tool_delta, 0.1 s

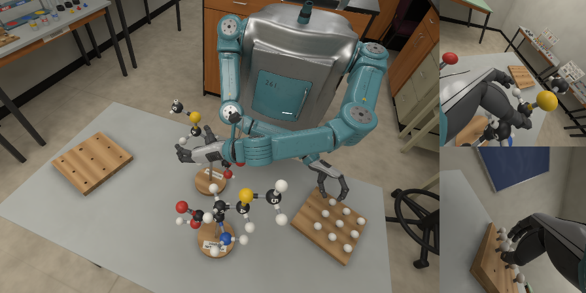R 442 723 390, 15 72 -68, 69 -56 -45, 35, tips 15 22 124, 24 71 125, 7 72 126. L -55 516 459, -42 34 84, 77 -35 53, 88, tips 15 5 125, 24 -98 125, 6 -98 125. Base. Camera 779, 4 77 64, 100 -5 0

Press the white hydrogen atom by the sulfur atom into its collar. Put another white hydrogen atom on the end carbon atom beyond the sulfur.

R500501513500500500500t500500500i500500500 L500500514500500499500t500500500i500501500m500500500 B500500500
